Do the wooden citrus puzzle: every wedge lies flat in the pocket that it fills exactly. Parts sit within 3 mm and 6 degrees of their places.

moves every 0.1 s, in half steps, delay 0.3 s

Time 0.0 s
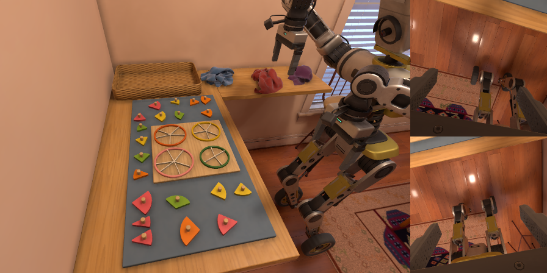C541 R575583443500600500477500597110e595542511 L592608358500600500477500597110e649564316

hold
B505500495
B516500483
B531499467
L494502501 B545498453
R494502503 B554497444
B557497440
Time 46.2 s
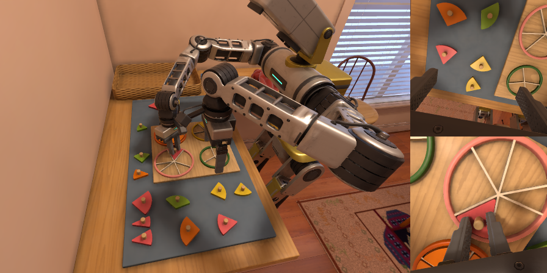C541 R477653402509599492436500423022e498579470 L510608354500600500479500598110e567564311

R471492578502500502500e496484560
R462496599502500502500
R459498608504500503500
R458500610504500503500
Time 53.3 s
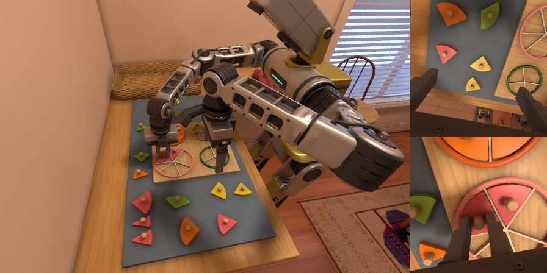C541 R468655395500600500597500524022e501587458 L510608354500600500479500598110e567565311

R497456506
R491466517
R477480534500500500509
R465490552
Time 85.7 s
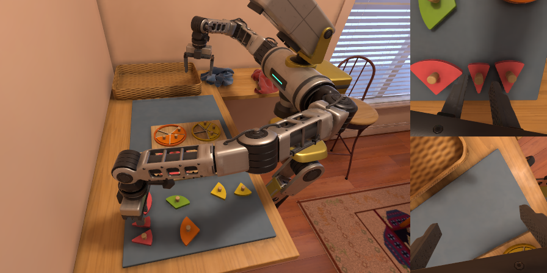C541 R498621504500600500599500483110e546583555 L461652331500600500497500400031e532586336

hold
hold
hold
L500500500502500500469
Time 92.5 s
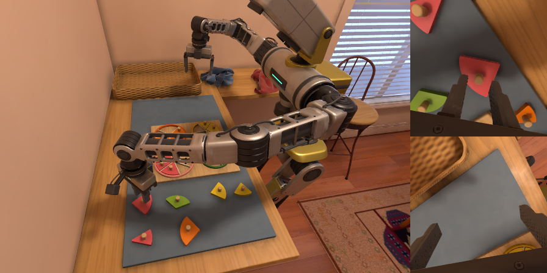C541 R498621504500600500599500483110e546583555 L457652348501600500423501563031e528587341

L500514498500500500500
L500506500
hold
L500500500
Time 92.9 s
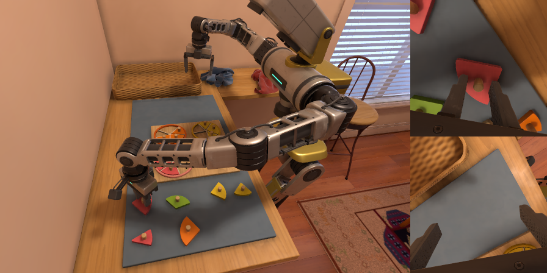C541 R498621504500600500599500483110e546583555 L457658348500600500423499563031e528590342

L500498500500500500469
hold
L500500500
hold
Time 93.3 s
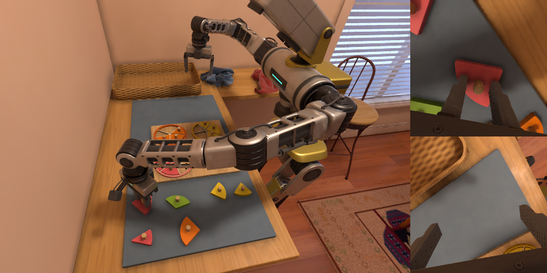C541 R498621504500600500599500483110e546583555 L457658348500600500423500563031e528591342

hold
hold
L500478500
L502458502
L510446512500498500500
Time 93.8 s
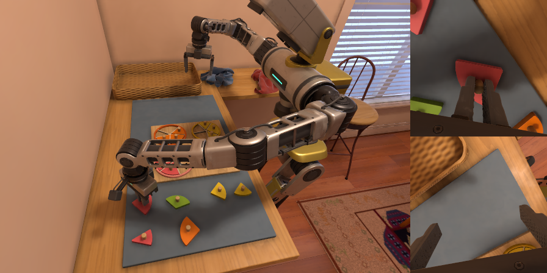C541 R498621504500600500599500483110e546583555 L457658348500600500423500563012e528590342

L519446528500494500500
L533458551500490500500
L547476574500488500500e519464475
L558488589500484500500e516468481
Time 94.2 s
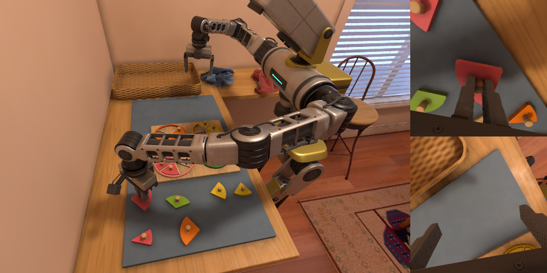C541 R498621504500600500599500483110e546583555 L458651349500600500422500563012e529586340

L562494598502482498500
L566498600502482498500
L566500600500482500500
L561504593500482500500
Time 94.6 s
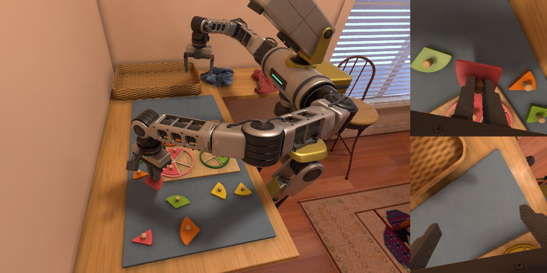C541 R498621504500600500599500483110e546583555 L467644364499600499417500555012e533579335

L553508584500484498500
L537512560502488498500
L525518539
L513530517500498500500
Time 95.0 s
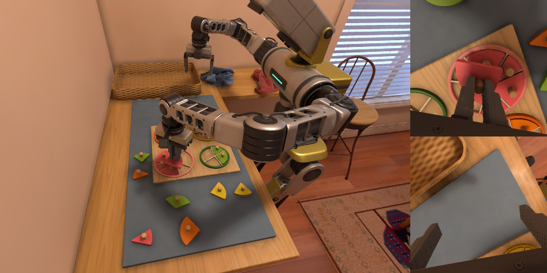C541 R498621504500600500599500483110e546583555 L481644385499600499410500544012e533576336

L503538505500498500500
L500526500
L500508500
hold
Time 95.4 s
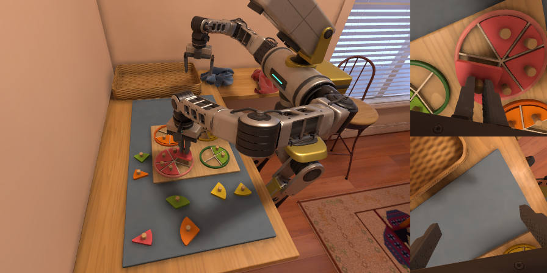C541 R498621504500600500599500483110e546583555 L487649394500600500408500539012e530577339

hold
L498506500
L498510500
L500516500
L500516500
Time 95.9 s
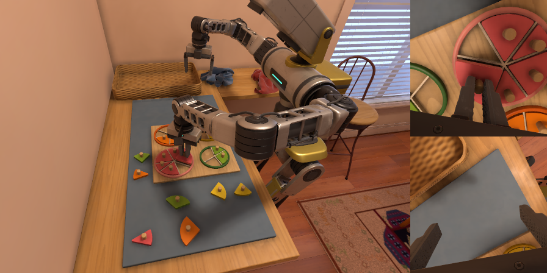C541 R498621504500600500599500483110e546583555 L488652395500600500408500538012e530579339

L500512500
L500504500
hold
hold
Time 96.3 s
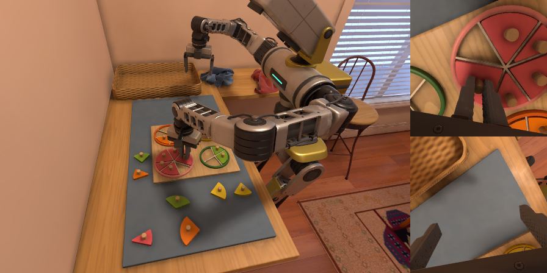C541 R498621504500600500599500483110e546583555 L487655395500600500408500538012e530581339

L500502500500502500510
hold
hold
hold
L500486500
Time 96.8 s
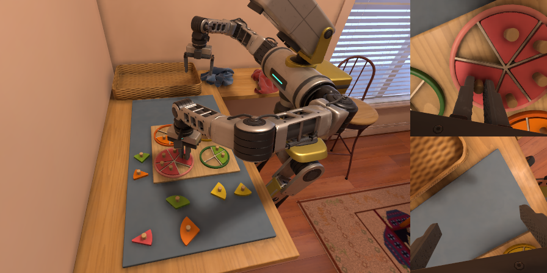C541 R498621504500600500599500483110e546583555 L487655395500600500408500539022e530581339

L500464500
L498456491
L494466478
L486480457498500500509
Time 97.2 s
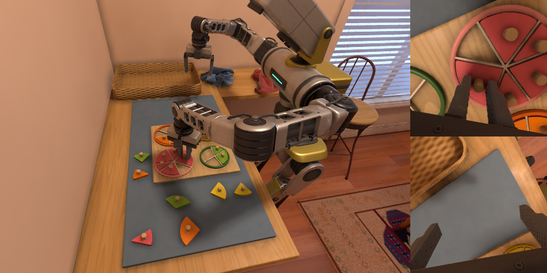C541 R498621504500600500599500483110e546583555 L487653395500600500408500539022e530580339

L476488432496500501500
L471494411496500501500e522490470
L467496396496500501500e525496466
L464498389495502503500e525504466
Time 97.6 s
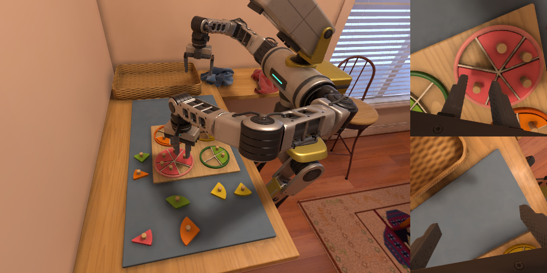C541 R498621504500600500599500483110e546583555 L485647388499600499408500539031e532577336

L465500387495502503500
L464500389493502503500
L465500389
L464500389496500501500
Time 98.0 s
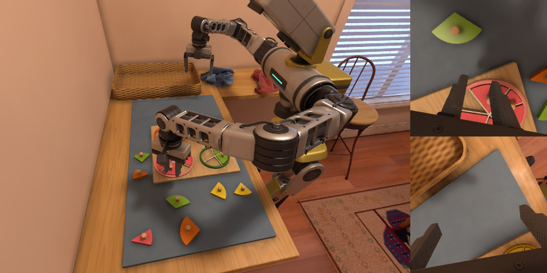C541 R498621504500600500599500483110e546583555 L478646365498600496408500540031e537577329

L464500389493500503500
L465502395493502503500
L468510404495502503500
L474520424496502501500
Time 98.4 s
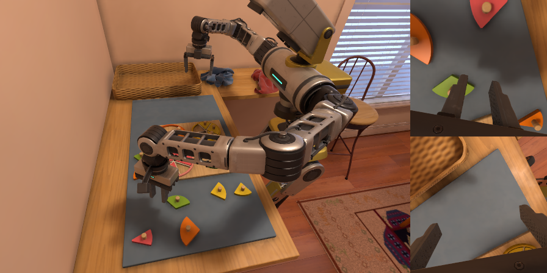C541 R498621504500600500599500483110e546583555 L470646341497600493408500540031e540579325

L482528448496500501500
L489526471
L496514489
hold
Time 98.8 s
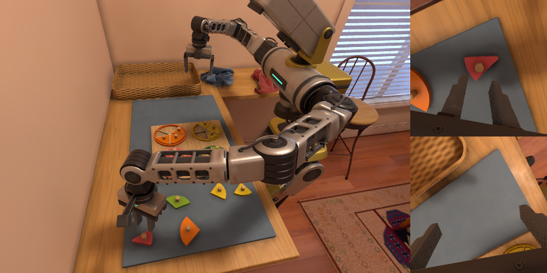C541 R498621504500600500599500483110e546583555 L464649322496599490409500541031e539583327

hold
L500520500
L500538500
L500534500
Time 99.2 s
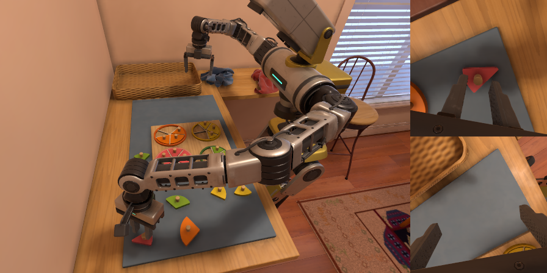C541 R498621504500600500599500483110e546583555 L463652319495599489409500541031e537585328

L498516500
hold
hold
L500500500500500500469
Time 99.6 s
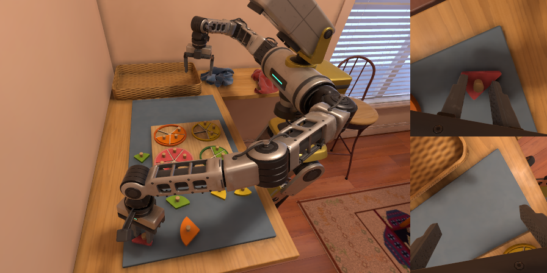C541 R498621504500600500599500483110e546583555 L463658319495599489409500541031e537588329

hold
hold
hold
hold
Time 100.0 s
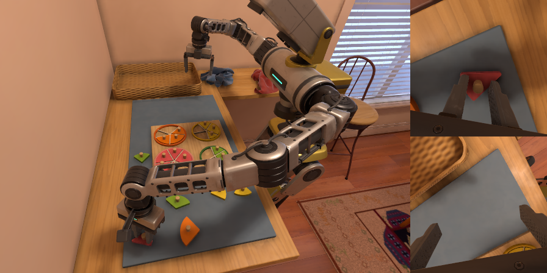C541 R498621504500600500599500483110e546583555 L463658319495599489409500541014e537589329

hold
L500478500
L502456502500502500500
L505446515500508500500
L510448531500514500500
L520460557500524500500e522464480
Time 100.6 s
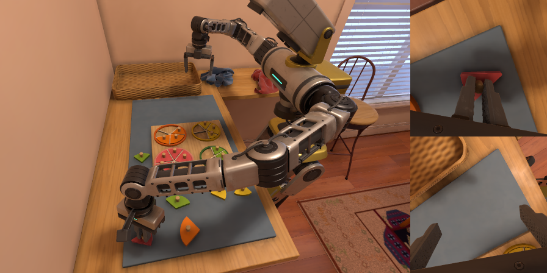C541 R498621504500600500599500483110e546583555 L463656319495599489409500541011e537588329

L529476581500534500500e522468480
R500500500 L536488599500542498500
L538494607500548498500
L539498612500550500500
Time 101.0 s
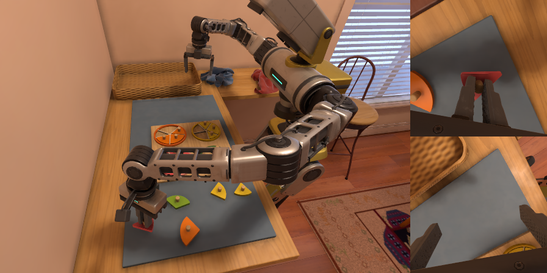C541 R498621504500600500599500483110e546583555 L466646326493599489414500551011e540581325

L539500612502550500500
L539500614502550498500
L537502611500548498500
L535504603500546500500e479490524
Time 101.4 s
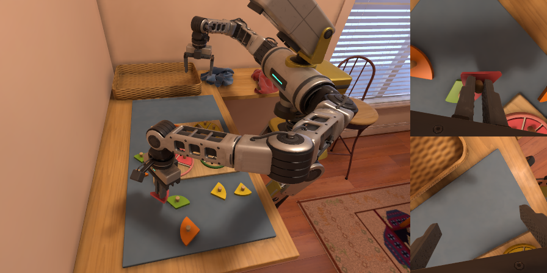C541 R498621504500600500599500483110e546583555 L474644349490599491436501577011e543577323

L531506590500540500500
L524512566500530500500
L516518544502518498500
L508530520502508498500
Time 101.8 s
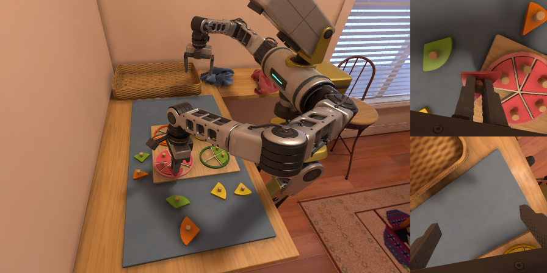C541 R498621504500600500599500483110e546583555 L482644372488599495468500595011e540575326

L503538507
L500528500
hold
hold
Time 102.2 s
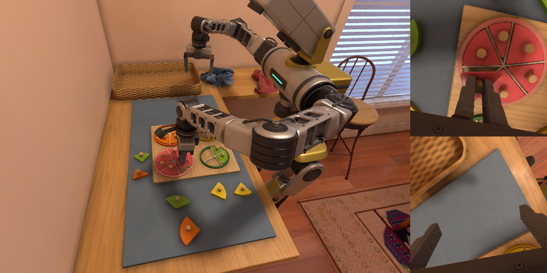C541 R498621504500600500599500483110e546583555 L486648383488599498483500599011e537577330

hold
L498502498
L498506498
L498514500
L500518500
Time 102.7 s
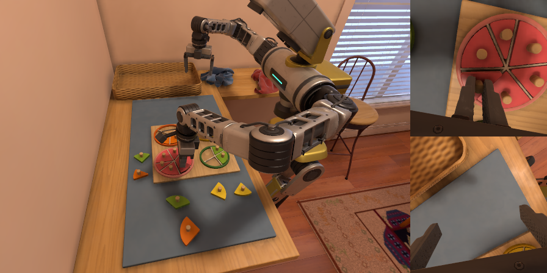C541 R498621504500600500599500483110e546583555 L486652383488599498483500599011e536579330

L500514500
hold
hold
L500500500500500500511
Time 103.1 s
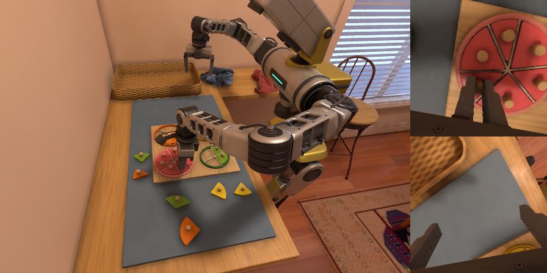C541 R498621504500600500599500483110e546583555 L485654383488599498483500599011e536580330

hold
hold
hold
L500496500
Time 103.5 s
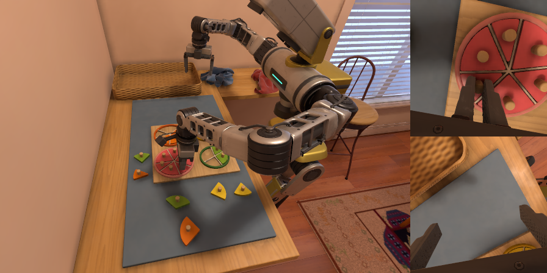C541 R498621504500600500599500483110e546583555 L485655383488599498483500599013e536580330

L500476500
L500458498
L500460488500498500500
L499474473500492498509
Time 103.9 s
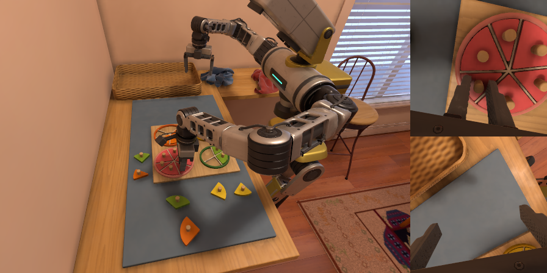C541 R498621504500600500599500483110e546583555 L485654383488599498483500599022e536580330

L497486453501486494500
L497492432502482492500
L496496418502478492500
L497498410502474490500e530498471
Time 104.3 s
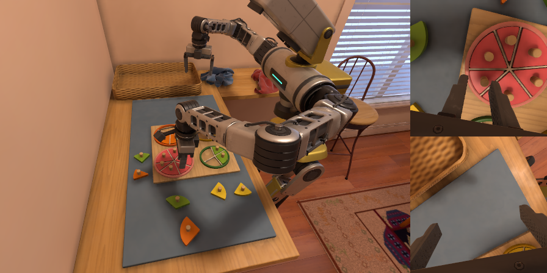C541 R498621504500600500599500483110e546583555 L485647379489599498479500598031e538577328

L496506414504476491500
L496514424503478493500
L499526445501484494500
L499532465501490496500
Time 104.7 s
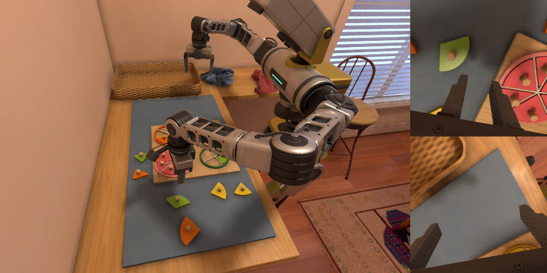C541 R498621504500600500599500483110e546583555 L485646361496600498463500593031e544577322

L499522484
hold
hold
hold
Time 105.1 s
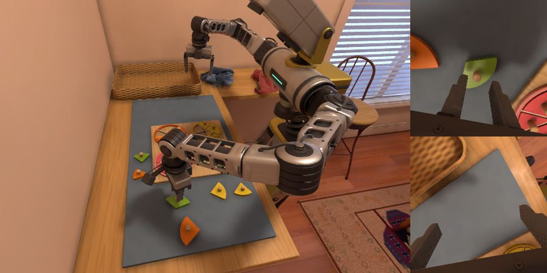C541 R498621504500600500599500483110e546583555 L484652350500600500453500588031e547580319

L500522500
L502540500
L502534500
L500516500
L500506500
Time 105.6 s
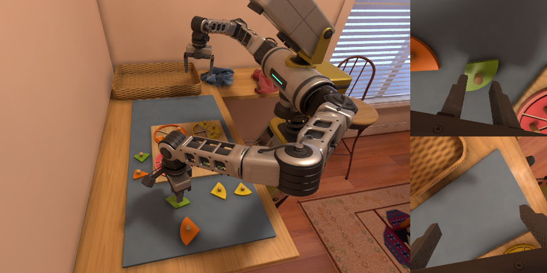C541 R498621504500600500599500483110e546583555 L484653350500600500453500588031e547581319

hold
hold
L500500500500500500469
hold
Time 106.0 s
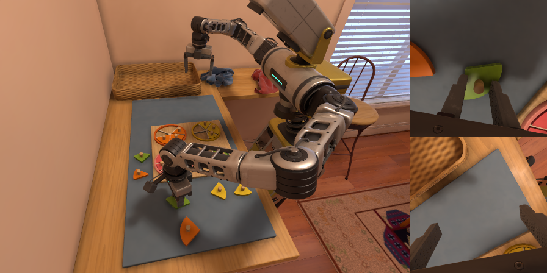C541 R498621504500600500599500483110e546583555 L484658350500600500453500588031e547583319

hold
hold
hold
hold
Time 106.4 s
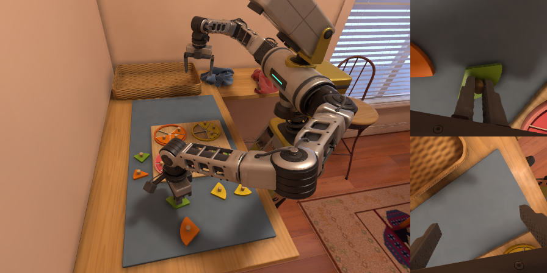C541 R498621504500600500599500483110e546583555 L484658350500600500453500588011e547583319

L500478500
L502456502500498500500
L507446516500488500500
L514448531500476500500
L526460556500456500500e499468506
L539476581500438500500
